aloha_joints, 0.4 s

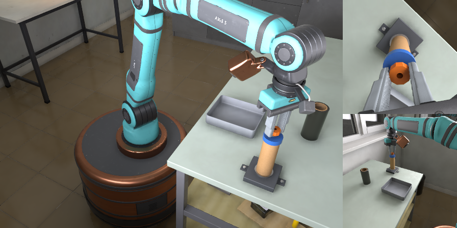R joints 31 10 81 0 88 -168, 662 -368 176, -1 0 -100, -69 -73 0, 26. Camera 643 -1002 686, -30 72 -62, 93 38 -1
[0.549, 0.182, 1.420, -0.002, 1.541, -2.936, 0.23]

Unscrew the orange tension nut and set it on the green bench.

[0.552, 0.182, 1.417, 0.007, 1.538, -2.318, 0.35]
